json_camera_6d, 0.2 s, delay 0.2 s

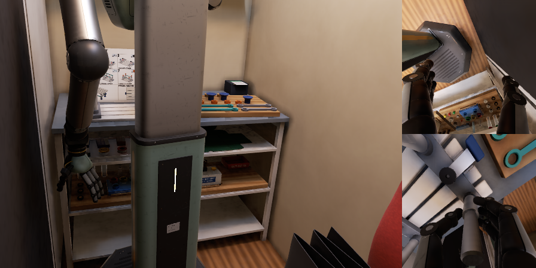R -219 -186 1548, -6 93 36, 95 16 -25, 26, tips 0 -20 144, 23 17 145, 0 24 147, -23 15 145. L -430 202 1175, -8 94 34, -97 -15 18, 126, tips 0 76 145, 23 -74 147, 0 -74 147, -23 -74 147. Base. Camera 1301, 6 -93 -35
{"right": {"position": [-0.219, -0.186, 1.548], "rotation": [0.294, -0.329, 0.898, 0.954, 0.158, -0.255], "gripper": 0.026, "thumb": [0.000, -0.020, 0.144], "index": [0.023, 0.017, 0.145], "middle": [0.000, 0.024, 0.147], "ring": [-0.023, 0.015, 0.145]}, "left": {"position": [-0.430, 0.202, 1.175], "rotation": [-0.217, 0.314, -0.924, -0.973, -0.149, 0.178], "gripper": 0.126, "thumb": [0.000, 0.076, 0.145], "index": [0.023, -0.074, 0.147], "middle": [0.000, -0.074, 0.147], "ring": [-0.023, -0.074, 0.147]}, "base": [0.000, 0.000, 0.000]}

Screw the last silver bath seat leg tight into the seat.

{"right": {"position": [-0.216, -0.186, 1.550], "rotation": [0.940, -0.070, 0.334, 0.336, 0.360, -0.870], "gripper": 0.011, "thumb": [0.000, -0.012, 0.142], "index": [0.023, 0.016, 0.145], "middle": [0.000, 0.014, 0.145], "ring": [-0.023, 0.014, 0.145]}, "left": {"position": [-0.430, 0.202, 1.175], "rotation": [-0.217, 0.315, -0.924, -0.973, -0.149, 0.178], "gripper": 0.126, "thumb": [0.000, 0.076, 0.145], "index": [0.023, -0.074, 0.147], "middle": [0.000, -0.074, 0.147], "ring": [-0.023, -0.074, 0.147]}, "base": [0.000, 0.000, 0.000]}
